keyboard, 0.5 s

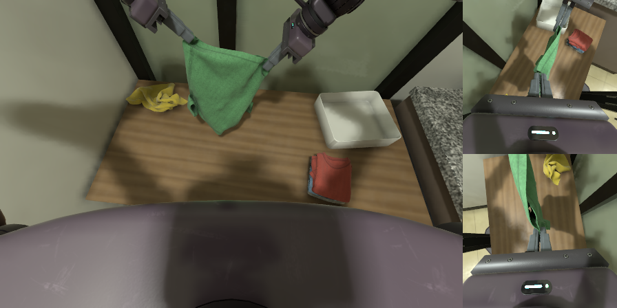R 101 350 441, -52 85 10, 17 -1 99, 3. L -104 272 443, 60 79 15, 25 0 -97, 2. Base. Head 0 64. Camera 721, 0 90 43, 100 0 0

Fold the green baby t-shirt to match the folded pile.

R> d8 r28 w9 k1 q6 l8 x1 L> a14 f18 w7 e9 x2
